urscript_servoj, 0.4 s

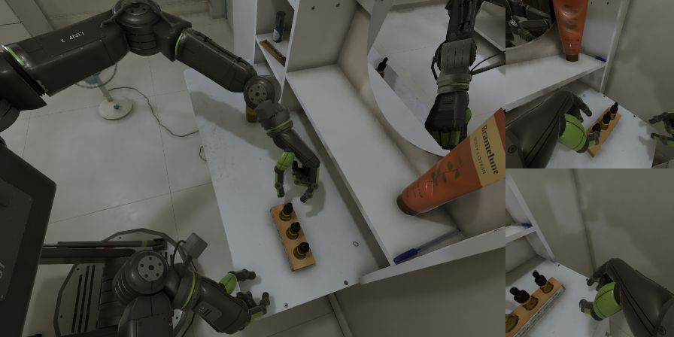R joints 77 33 -100 129 -159 111 -7, 468 -118 56, 65 29 -70, 41 -91 0, 17, tips 15 24 124, 15 69 125, 6 43 74, -10 40 66, -22 39 60. L joints 92 37 -101 80 127 -34 13, 575 42 111, -26 -62 -74, -92 40 -1, 20, tips 15 -23 124, 15 -71 125, 7 -44 74, -10 -40 66, -22 -39 59. Torso joints 278. Base. Camera 428 -161 594, 13 50 -86, 98 -19 4
servoj([1.3484, 0.5716, -1.7479, 2.2499, -2.7770, 1.9381, -0.1296]) # right
rq_move(209) # right
set_thumb([0.015, 0.024, 0.124]) # right
set_index([0.015, 0.069, 0.125]) # right
set_middle([0.006, 0.043, 0.074]) # right
set_ring([-0.010, 0.040, 0.066]) # right
set_little([-0.022, 0.039, 0.060]) # right
servoj([1.6062, 0.6435, -1.7621, 1.3916, 2.2218, -0.5851, 0.2281]) # left
rq_move(202) # left
set_thumb([0.015, -0.023, 0.124]) # left
set_index([0.015, -0.071, 0.125]) # left
set_middle([0.007, -0.044, 0.074]) # left
set_ring([-0.010, -0.040, 0.066]) # left
set_little([-0.022, -0.039, 0.059]) # left
set_torso([0.278])
set_base([0.000, 0.000, 0.0000])

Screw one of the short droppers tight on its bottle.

set_little([-0.021, 0.039, 0.060]) # right
servoj([1.6185, 0.6468, -1.7513, 1.3854, 2.2243, -0.6093, 0.2317]) # left
rq_move(203) # left
set_index([0.015, -0.072, 0.125]) # left
set_middle([0.007, -0.044, 0.075]) # left
set_little([-0.021, -0.039, 0.059]) # left
set_base([0.000, 0.000, -0.0002])
